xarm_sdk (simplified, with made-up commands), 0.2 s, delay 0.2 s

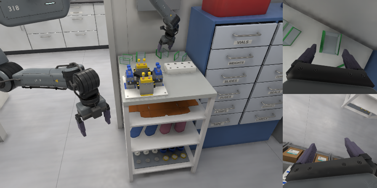R 463 14 132, 0 0 -100, 0 100 0, 94. L -12 833 77, -41 9 -91, 23 97 -1, 86. Base. Camera 1000 -174 679, -64 49 -59, 62 79 -1
right.set_servo_cartesian([463.0, 14.5, 132.0, 180.0, 0.0, -180.0])
right.set_gripper_position(850)
left.set_servo_cartesian([-11.6, 833.4, 77.5, -179.6, -24.9, 166.5])
left.set_gripper_position(776)
base.move(0.0, 0.0, 0.0)

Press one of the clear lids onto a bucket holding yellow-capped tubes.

right.set_servo_cartesian([462.8, 14.3, 132.3, 180.0, 0.0, -180.0])
left.set_servo_cartesian([-12.3, 834.0, 50.1, -179.7, -24.8, 166.0])
base.move(0.2, 0.0, 0.0)
